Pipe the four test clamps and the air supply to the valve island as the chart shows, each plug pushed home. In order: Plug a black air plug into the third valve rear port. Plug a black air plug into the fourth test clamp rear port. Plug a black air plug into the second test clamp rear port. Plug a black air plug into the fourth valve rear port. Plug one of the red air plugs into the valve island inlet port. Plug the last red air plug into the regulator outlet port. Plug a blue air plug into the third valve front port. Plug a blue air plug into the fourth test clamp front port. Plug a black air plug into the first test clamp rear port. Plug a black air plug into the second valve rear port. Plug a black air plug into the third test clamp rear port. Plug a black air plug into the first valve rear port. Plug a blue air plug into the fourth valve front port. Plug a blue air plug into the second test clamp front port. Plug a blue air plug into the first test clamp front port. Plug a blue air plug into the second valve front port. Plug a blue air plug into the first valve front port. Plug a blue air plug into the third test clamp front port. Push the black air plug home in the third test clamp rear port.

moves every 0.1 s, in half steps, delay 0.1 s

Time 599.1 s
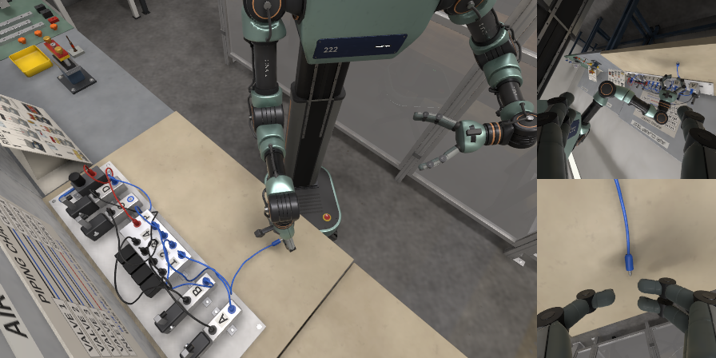C559 R515718327505600505454498589024t500479629i512520630m488520630e504664400 L611660377407535511502536407126t500575645i512426647m488426647e679638447

hold
hold
hold
hold
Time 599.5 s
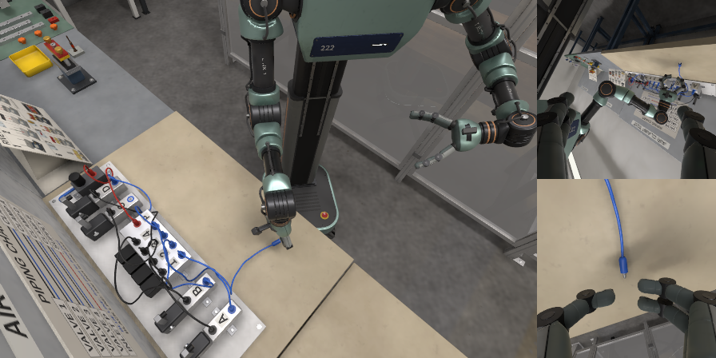C559 R514718327504600506454497589024t500479629i512520630m488520630e501664403 L611661377407534511502536407126t500575645i512426647m488426647e675638450

hold
hold
hold
hold
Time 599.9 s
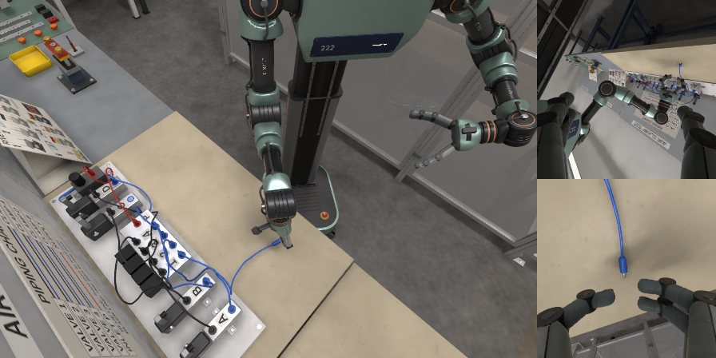C559 R514718328504600505454497589024t500479629i512520630m488520630e501664403 L611661378407535511502536407126t500575645i512426647m488426647e676638450

hold
hold
R491524496500496500500
R484550491500494498500
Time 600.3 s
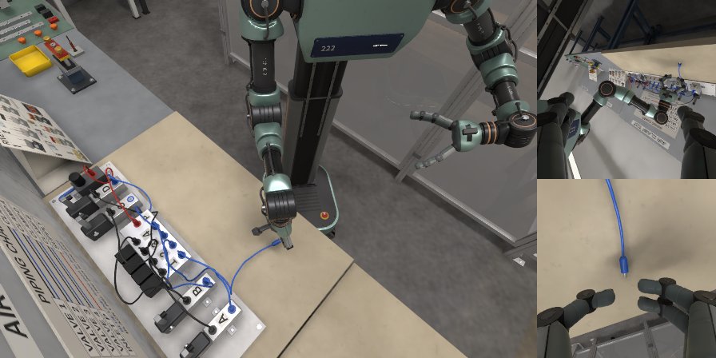C559 R514718327504600506454497589024t500479629i512520630m488520630e501664403 L611661378407534511502536407126t500575645i512426647m488426647e676638450

R484564491500494498500
R488562492500494498500
R493552497
R496536501
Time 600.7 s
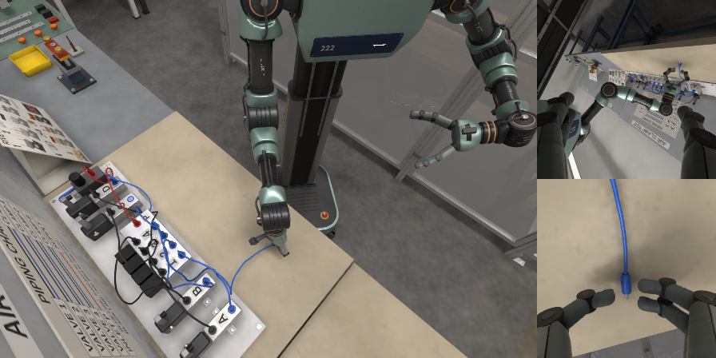C559 R511732325505600507450497586024t500479629i512520630m488520630e499664400 L611661378407535511502536407126t500575645i512426647m488426647e676638450

R498518502
hold
hold
hold
R498508502
